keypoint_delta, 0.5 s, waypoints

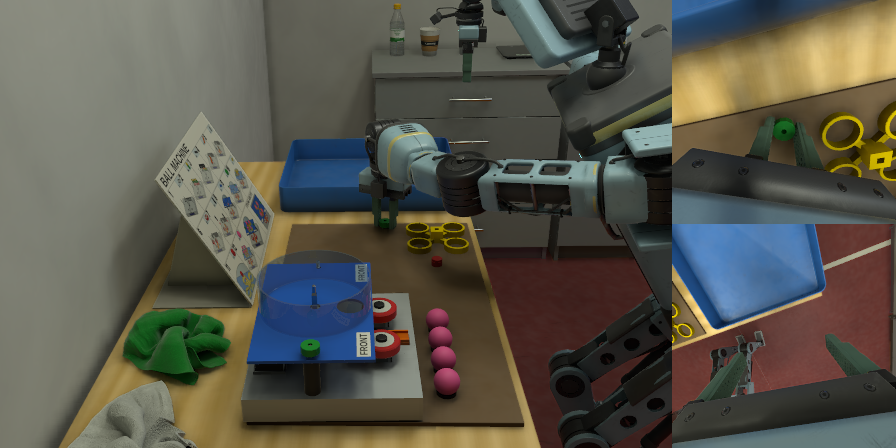R 324 438 1832, 0 100 0, 16 0 99, 110. L 93 702 1500, 0 100 1, 88 0 -48, 28. Base. Camera 728, -1 42 91, 100 3 0

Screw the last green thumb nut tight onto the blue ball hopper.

R500500500 L478457441493501506508501491 B500500500
